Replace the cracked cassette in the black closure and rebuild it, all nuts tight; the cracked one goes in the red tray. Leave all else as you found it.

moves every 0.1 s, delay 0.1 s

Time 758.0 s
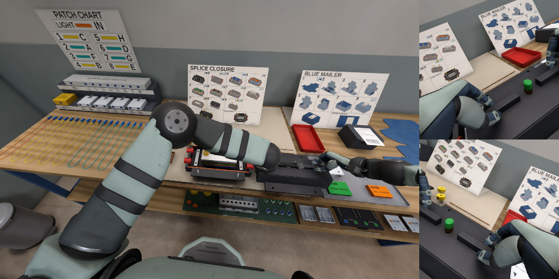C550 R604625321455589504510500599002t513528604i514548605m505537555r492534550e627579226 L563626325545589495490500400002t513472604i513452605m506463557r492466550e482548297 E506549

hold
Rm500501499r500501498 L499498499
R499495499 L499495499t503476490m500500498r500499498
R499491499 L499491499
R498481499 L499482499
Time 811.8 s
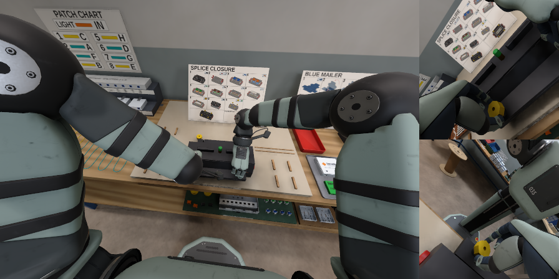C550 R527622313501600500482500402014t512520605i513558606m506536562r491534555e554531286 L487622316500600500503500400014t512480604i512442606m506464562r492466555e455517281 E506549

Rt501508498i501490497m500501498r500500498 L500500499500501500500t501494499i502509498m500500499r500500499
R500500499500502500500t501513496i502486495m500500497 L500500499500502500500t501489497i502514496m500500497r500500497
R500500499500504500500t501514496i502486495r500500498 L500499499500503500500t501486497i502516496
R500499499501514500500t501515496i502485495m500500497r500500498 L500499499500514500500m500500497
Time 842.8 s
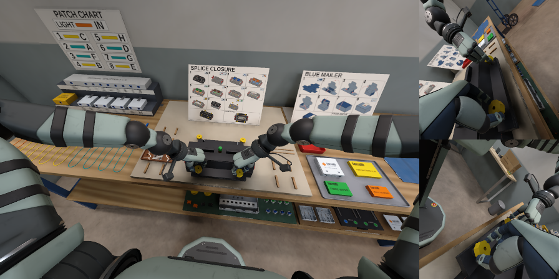C550 R528622313500600499402499482012t510523604i514556605m506538553r491536547e593537276 L488623316500600500405501469011t516477604i512444606m505462552r492464547e409536287 E506549

R501500500500503499500 L500499498499503500500
R501500500500503500500 L500500499499503500500
R501499499500504500500t512533484i505468484 L500500499500503501500
L500499498500503501500t496468485
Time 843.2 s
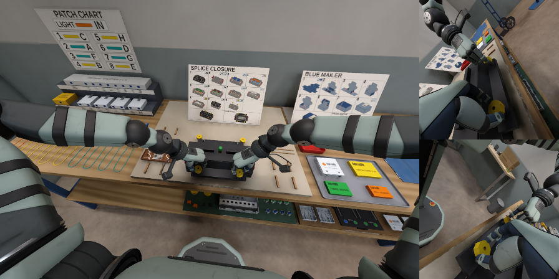C550 R528622313500600500401500485012t511523604i514556605m506538553r491536547e594537275 L488623316501600500404501473011t515477604i512444606m505462552r492464547e409537287 E506549

R501500500500503500500 L500499498500503500500
R501500500501503500500 L500499498500503500500
R501499499501504500500 L500499499500503500500
R501499499500504499500t513533484 L500500499500503500500
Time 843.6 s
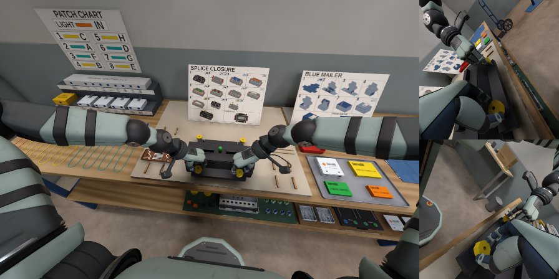C550 R528622313500600500401499489012t512523604i514556605m506538553r491536547e595537275 L488623316500600500403500476011t515477604i512444606m505462552r492464547e409537287 E506549

L500499499500503500500t495468485
R501500499500503500500 L500499498500503500500
R501500499500503500500 L500499498500503500500
R501499499500504500500 L500499499500503500500
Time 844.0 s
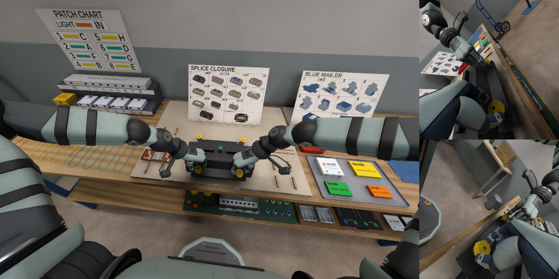C550 R528622313500600500400500492012t513522604i514556605m506538553r491536547e595537274 L488623316500600500402500479012t515477604i512444606m505462552r492464547e410537287 E506549

L500500499500503500500
R501500499500503500500 L500499499501503501500
R501500499500504500500 L500499499501504501500
R501499499500504500500 L500500499500504500500
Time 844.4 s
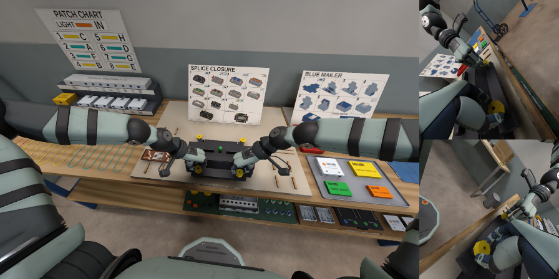C550 R528622313500600500400500496012t513522604i514556605m506538553r491536547e596537274 L488623316500600500402500482012t514477604i512444606m505462552r492464547e410537288 E506549

R501499499500503499500 L500499499500503500500
R501500499500503499500 L500499499500503500500
R500499499500500500500 L500499499500500500500
Lt495468485i507537480
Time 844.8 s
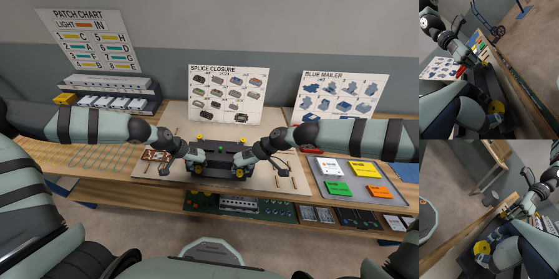C550 R528622313500600500400500499012t513522604i514556605m506538553r491536547e596537274 L488623316500600500401500486012t514477604i512444606m505462552r492464547e410537288 E506549

hold
hold
hold
L500499499500504500500
L500499499500507500500
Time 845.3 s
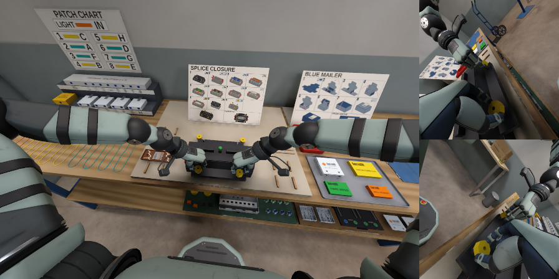C550 R527622313500600500400500498012t513522604i513556605m506538553r491536547e596537274 L488623316500600500401500485012t514477604i512444606m505462552r492464547e410537288 E506549

L500500499500508500500
L500500499500508500500t494468485
L500499499500508500500
L500499499500508500500
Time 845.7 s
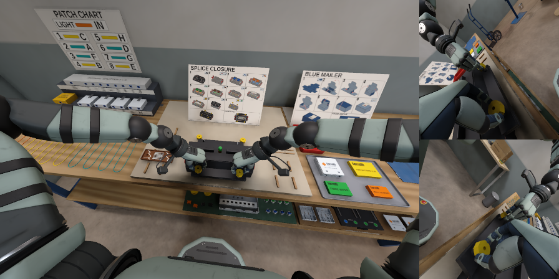C550 R527622313500600500400500498012t513522604i513556605m506538553r491536547e596537274 L488623316501600500400501495012t514477604i512444606m505462552r492464547e410537289 E506549

Rt513533484i506468485 L500500499500506500500
L500499499500504500500
L500499499500503501500
R500499499500500500500 L500500499500499500500
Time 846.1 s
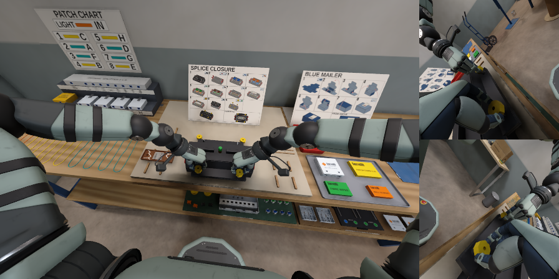C550 R527622313500600499400500498012t514522604i513556605m506538553r491536547e596537274 L488623316501600500400501501012t514477604i512444606m505462552r492464547e411538289 E506549

hold
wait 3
Rt508523491i504479492 Lt496478492i505526489
Rt502506499i501495499 Lt498495499i501507499
Rt500499500i499500500 Lt500501500i500499500
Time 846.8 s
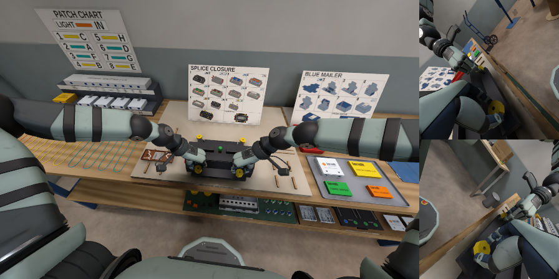C550 R527622313500600499400500497013t514522604i514556605m506538553r491536547e595537274 L488623316501600500400501500012t514478604i512444606m505462552r492464547e411538289 E506549

Ri498500500
Rt501500500i499500500 L500500499500501500500t499500500i500499500
Rt501500500i500500499 Lt499500500
Rt501497499i500503499 L500499499t499503500i500497500
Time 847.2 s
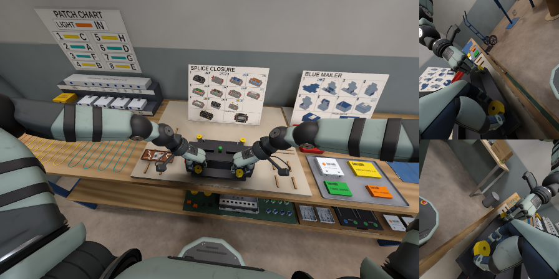C550 R527622313500600499400500497016t513520604i512558606m506538553r491536547e596537274 L488623316501600500400501500015t515480605i512441606m505462552r492464547e411538289 E506549

Rt500493499i500507499m500499503r500499503 Lt499507499i501494499m500501504r500501503
Rt500491500i501511500m500500505r500499504 Lt499510499i501492499m500500505r500502505
Rt499494500i501506500m500500505r500499504 Lt499506500m500500505r500502507
Rm499500505r500499504 Li500497500m500500505
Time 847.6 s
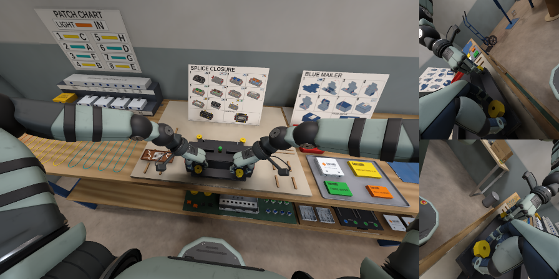C550 R527622313500600499400500498025t514514604i512565605m506537555r491535550e596537274 L488623316501600499400501501024t513486604i513436605m505463556r492465549e411538289 E506549

Rt499500500i500499500m499499504r500499504 Lm500500504r500500503
R500499499m500499504 L500498499m500501504r500500502
R500495499 L500495499
R500489500 L500489500
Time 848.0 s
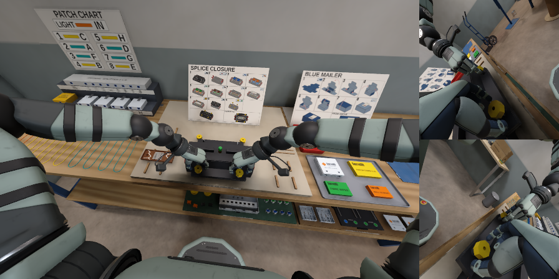C550 R527622313500600499400500498028t513511604i513567605m505536562r491534555e596537274 L488623316501600499400501501028t513489604i513433605m505463562r492466555e411537289 E506549

R501481502500501500500 L500480502500499500500
R502476509500504500500 L500475509500498500500
R505478521500507500500 L499477522500496500500
R508484534500510500500 L498483535500494500500
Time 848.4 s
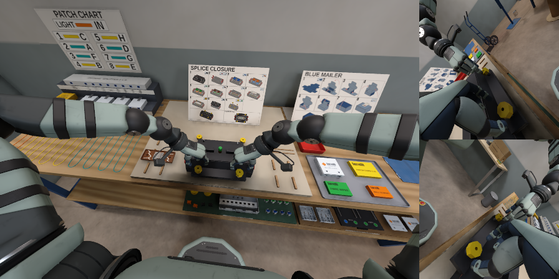C550 R528614316500600499400500501028t513512604i513567605m505536562r491534555e595534272 L488615319501600500400501499028t513489604i513433605m505464562r492466555e411534286 E506549

R511492544500512500500 L498492546500493500500
R513498549500513500500 L498498551500492500500
R513500550501513499500 L498500552500492501500
R513500550501513499500 L498499552501492501500
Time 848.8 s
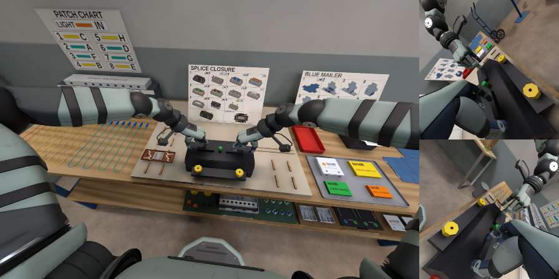C550 R533611335500600499402500519028t513512604i513567605m505536562r491534555e591536277 L486612339501600499401501488028t513489604i513433605m505464562r492466555e418536292 E506549

R512499549501513500500 L498499551501492500500
R512502547501513500500 L497502549501492500500
R510511541501513500500 L498512542501492500500
R508521532500513499500 L499522533501492500500
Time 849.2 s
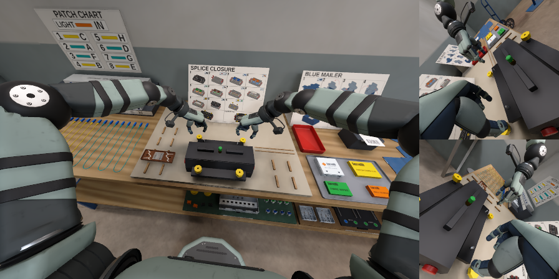C550 R537612353500600499406500534028t513512604i513567605m505536562r491534555e586540283 L485612358500600499402500478028t513489604i513433605m505464562r492466555e424540298 E506549

R505532520500512499500 L499533521500492500500
R503535510501510500500 L499536511500494500500
R502529504501506500500 L499529504501496500500
R501517501501503500500e501515506 L500517500
